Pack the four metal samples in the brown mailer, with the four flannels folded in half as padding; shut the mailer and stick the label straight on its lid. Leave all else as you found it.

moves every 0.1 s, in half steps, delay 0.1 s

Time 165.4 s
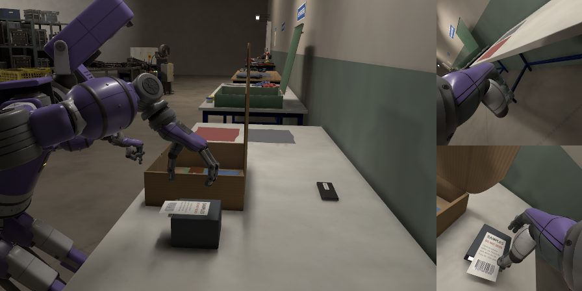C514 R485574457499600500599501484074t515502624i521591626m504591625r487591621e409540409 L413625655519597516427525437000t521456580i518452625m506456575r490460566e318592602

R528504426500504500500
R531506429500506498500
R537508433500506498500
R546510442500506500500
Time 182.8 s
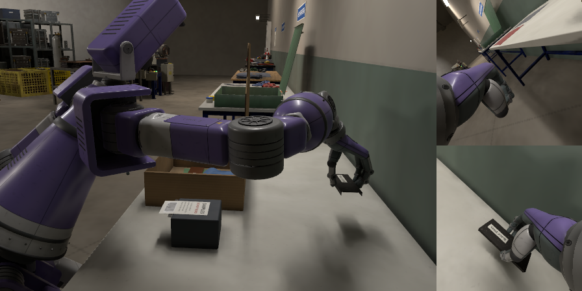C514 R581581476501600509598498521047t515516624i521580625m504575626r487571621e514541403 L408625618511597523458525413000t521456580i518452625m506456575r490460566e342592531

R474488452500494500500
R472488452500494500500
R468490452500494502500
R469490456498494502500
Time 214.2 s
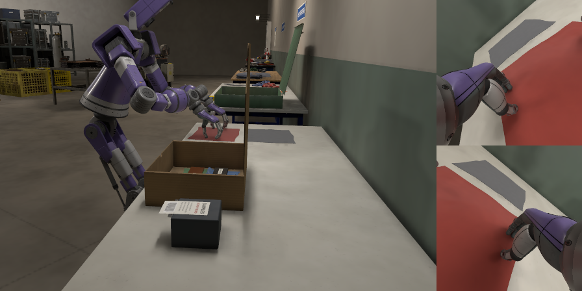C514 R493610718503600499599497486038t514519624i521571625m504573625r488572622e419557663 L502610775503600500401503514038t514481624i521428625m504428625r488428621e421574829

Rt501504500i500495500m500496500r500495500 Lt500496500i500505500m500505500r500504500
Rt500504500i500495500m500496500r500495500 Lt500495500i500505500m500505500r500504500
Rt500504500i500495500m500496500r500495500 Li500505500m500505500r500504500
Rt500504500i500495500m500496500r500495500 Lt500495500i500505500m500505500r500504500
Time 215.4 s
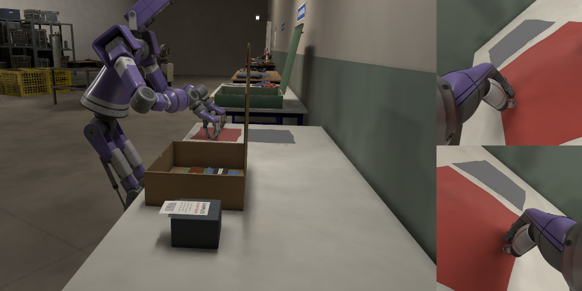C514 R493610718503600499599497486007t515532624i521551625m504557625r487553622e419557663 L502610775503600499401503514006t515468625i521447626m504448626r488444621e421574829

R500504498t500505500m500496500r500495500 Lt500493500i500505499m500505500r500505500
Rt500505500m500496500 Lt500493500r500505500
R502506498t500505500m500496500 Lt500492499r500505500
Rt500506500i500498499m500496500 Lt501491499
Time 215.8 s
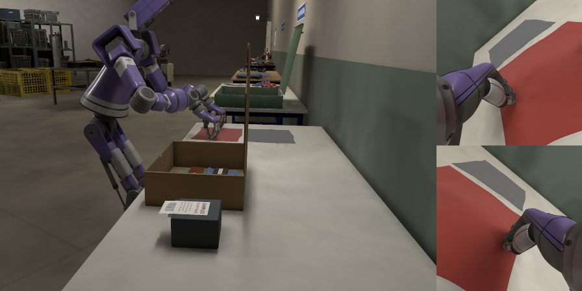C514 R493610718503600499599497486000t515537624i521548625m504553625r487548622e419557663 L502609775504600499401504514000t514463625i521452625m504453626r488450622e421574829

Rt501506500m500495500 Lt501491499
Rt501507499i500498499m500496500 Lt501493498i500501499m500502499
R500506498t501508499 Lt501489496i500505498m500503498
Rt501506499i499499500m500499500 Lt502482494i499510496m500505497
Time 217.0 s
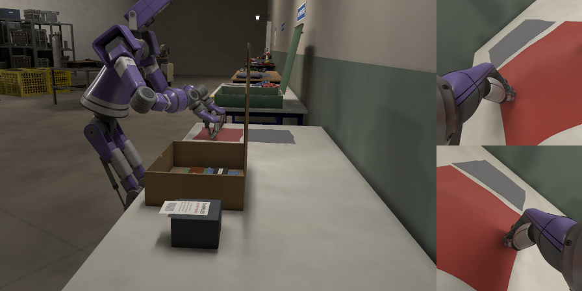C514 R494609718503600499599497485000t514543624i522549625m504548625r487547622e419557663 L503608775504600499401504514000t515457625i522450626m505453625r488453622e422573829

L502488500
hold
R500500500 L500500500t500500499i499501500m499497500r500496500
Rt501500500i499501500m500503500r500503500 Li499500500
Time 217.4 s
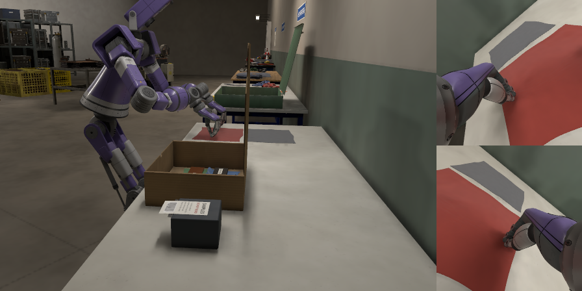C514 R494607718503600500599497485000t514543624i522549625m504548625r487547622e420557663 L503607775503600500401503515000t515457625i522449626m504452625r488453622e423573829

hold
Ri500501500r500503500
R502500500t500497500i501509502m500506501r500506501 L502500500t501502500i500495501m500494501r499495501
Rt500486500i501516502m500516501r499517501 Lt501514501i500485501m500488501r499485501
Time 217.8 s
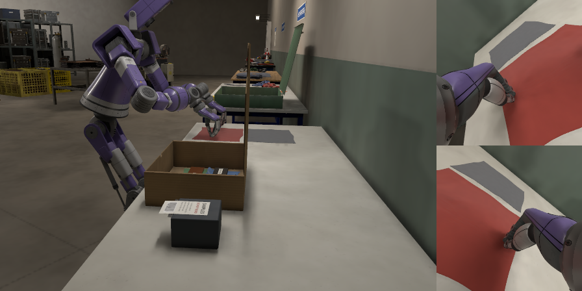C514 R494607718503600500599497485000t514540625i521550625m504551625r487551622e420557663 L503607775503600500401503515000t514459625i522449626m504449625r488448622e423573829

R504498500500500502500t501477500i502526501m500521500r500522501 L504500500500498502500t501523500i501477500m500479500r500475500
R506498500t501478499i500523499m500522499r500522500 L506498500t500522500i499478499m500477500
R508498499500500502500i499515498r501513499 L508498501t500514499i499485498r501488499
R508498499r500507499 L506498502502500502500r500494499
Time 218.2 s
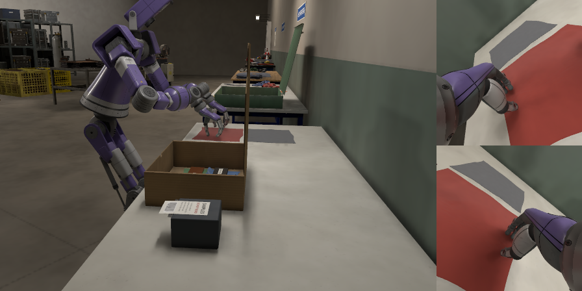C514 R495607718502600500599498485040t515519625i522575626m504574625r487574623e421556663 L504606775502600500401502514039t515480625i521427626m504427626r487425622e424573829

R508498499500500502500 L506500500r500497500
R508500499 L506500498
R508500499 L508502499
R506502500 L508502501
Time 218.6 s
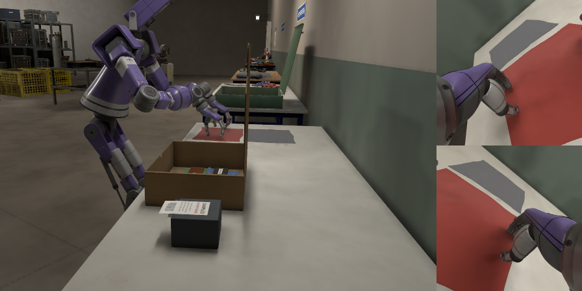C514 R497606717500600500599500485048t515515624i521578625m504578625r487578622e422556664 L505606775501600501401501514047t515484624i521423625m504422626r487421622e425572828

R506502500t500501500 L506502500
R506504500 L504502500
L504504500
R502502500
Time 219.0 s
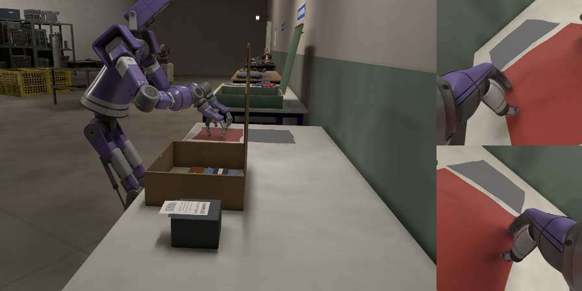C514 R498607717500600500599500485047t515516624i521578625m504578625r487578622e422556664 L507607775501600501401501514047t515484624i521423625m504422626r487421622e426572827

L502502500
hold
L500500500
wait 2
R500504500 L500504500498500502500
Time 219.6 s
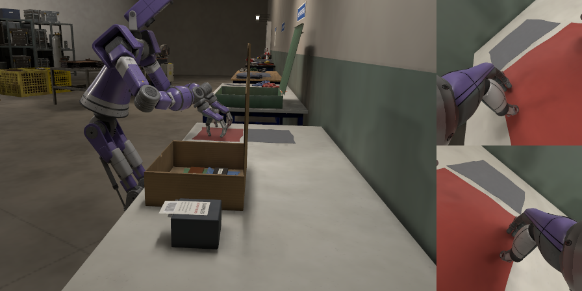C514 R498607717501600500599499485047t515516624i521578625m504578625r487578622e423556665 L507607775501600501401501514047t515484624i521423625m504422626r487421622e426572827

R500508500 L500506500
R500510500502498500500 L500508500
R500508500 L498508498
R500506500 L498506498
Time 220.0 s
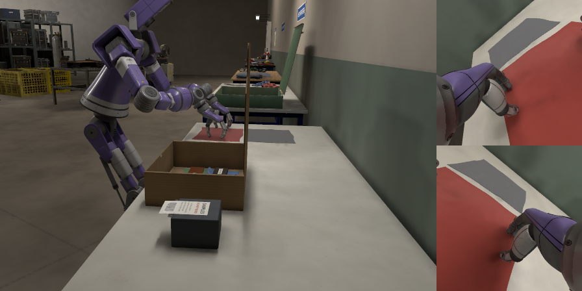C514 R498609717500600500599500486047t515516624i521578625m504578625r487578622e422557665 L507609775500600500401500514047t515484624i521423625m504422626r487421622e426572827

hold
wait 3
R500502500 L500502500
R500504500 L500506500
R500506500 L500506500
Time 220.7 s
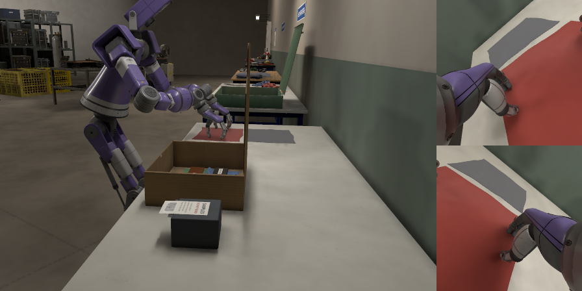C514 R498609717501600501599499486047t515516624i521578625m504578625r487578622e422557665 L507609775500600500401500514047t515484624i521423625m504422626r487421622e426572827

R500506500 L500506500
R500508500 L500508500m501500499
hold
Rt501500501
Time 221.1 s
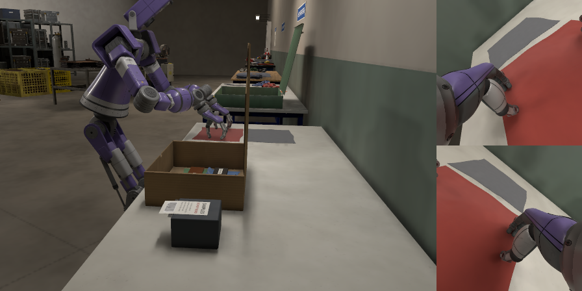C514 R499610717501600501599499486047t514516624i521578625m504578625r487578622e422557665 L507610775501600500401501514047t515484624i521423625m504423625r487421622e426572827

L500506500m500499500
hold
R498506498
Lt500501500
Lm500500501
Li501500501
Rt501499500
Rt501504500i500495500m500496500r500495500 Lt500496500i500504500m500504500r500505500
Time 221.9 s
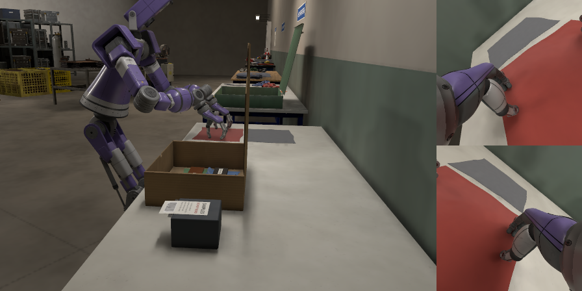C514 R498610717500600501599500486046t515516625i521578625m504578625r487578622e422557665 L507610775500600500401500514047t515484624i521423625m504423625r487421622e426572827

Rt500505500 Lt500495500i500506500m500505500
Ri500495500m500496500r500494500 Lr500505500
Rt500505500i500495500m500496500r500494500 Lt500496500i500505500m500505500r500506500
Rt500505500i500495500m500496501r500494500 Lt500496500i500506500m500505500
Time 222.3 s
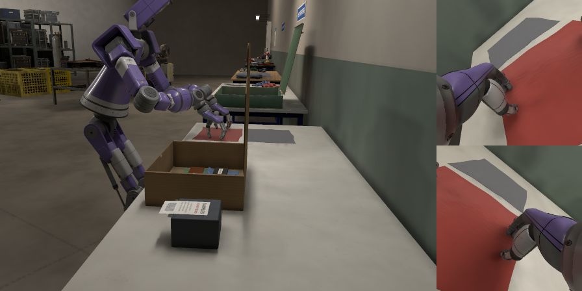C514 R498610718500600501599500486039t515519625i521572625m504573625r487572622e422557665 L507610775501600500401501514038t515480624i521428626m504428625r487427622e426572827

Ri500495500m500496501r500494500 Lt500496500i500506500m500505500r500506500
Rt500506500i500494500m500495500r500494500 Lt500496500i500506500m500505500r500506500
Rt500506500i500495500m500494500r500494500 Lt500496500i500506500m500505500r500506500
R500506498t500506500i500494500m500494500r500494500 Lt500495500i500506500m500505500r500506500
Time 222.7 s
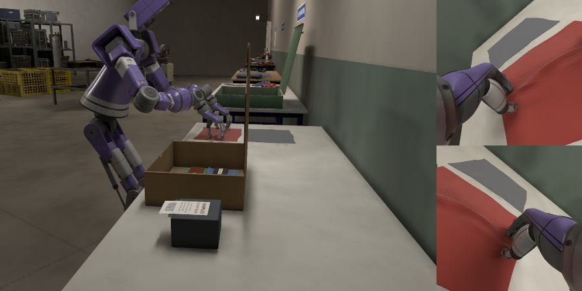C514 R498610718500600501599500486030t514522625i521566626m504568625r487565622e422557665 L507610775501600499401501514029t515477624i521433626m504433625r487434622e426572827

Rt501507500i500494500m500495500r500494500 Lt500495500i500506500m500505500r500506500
Rt501507500i500494500m500494500r500494499 Lt500495500i500506500m500505500r500506500
Rt500507500i500494500m500494500r500494499 Lt500495500i500506500m500505500r500506500
Rt500507500i500494500m500494500r500494500 Lt500495500i500506500m500505500r500506500
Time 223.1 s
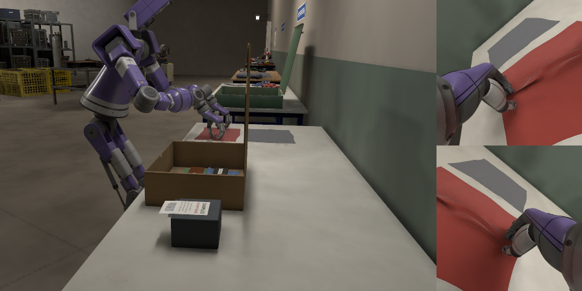C514 R498610717500600501599500486015t515530625i521559626m504560626r487557621e422557665 L507610775501600499401501514016t515471625i521441626m504440625r487442622e426572827

Rt500507500i500494500m500494500r500495500 L500506502t500495500i500507500m500505500r500506500
Rt500507499i500493499m500494499r500495500 Lt500494500i500507500m500505500r500506500
R500506498t500508499i500493499m500494500r500494500 L498506500t500494500i500507499m500505500r500506500
Rt500508499i500493499m500494500r500495500 L498506500t500494500i500507498m500505500r500505499
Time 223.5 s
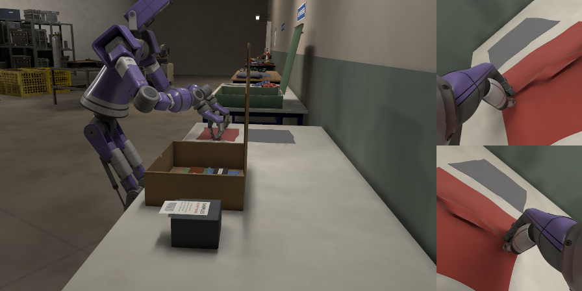C514 R498610718501600501599500486003t515535625i521553626m504553625r487550622e422557665 L507610775501600499401501514004t515466625i521448626m504446626r487449622e426572827

Ri500494498m500495500 Lt500493500m500505500
Rt500505498i499496498m500498499 Lt500492500m500506500
Rt501513496i499493497m501496498 Lt500494498m500501499r500501500
Rt502519494i498491496m501495497 Lt501487496i499508497m500503498
